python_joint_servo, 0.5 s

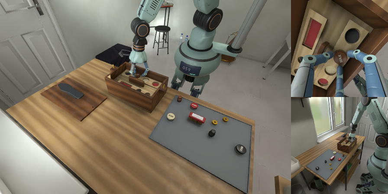R joints 29 25 117 10 24 142, 380 -225 97, 9 -5 -99, -100 0 -9, 44, tips 0 -26 146, 27 16 147, -29 18 147. Torso joints 268. Base. Camera 888 145 561, -59 -36 -72, -53 85 1
arm.servo_j([0.513, 0.441, 2.049, 0.175, 0.426, 2.481])
arm.gripper.move(0.044)
arm.move_thumb(0.000, -0.026, 0.146)
arm.move_index(0.027, 0.016, 0.147)
arm.move_middle(-0.029, 0.018, 0.147)
torso.move(0.268)
base.move(0.000, 0.000, 0.000)

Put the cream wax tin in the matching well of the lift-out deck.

arm.servo_j([0.434, 0.297, 2.030, 0.109, 0.587, 2.536])
arm.gripper.move(0.046)
arm.move_thumb(0.000, -0.029, 0.146)
arm.move_middle(-0.026, 0.016, 0.147)
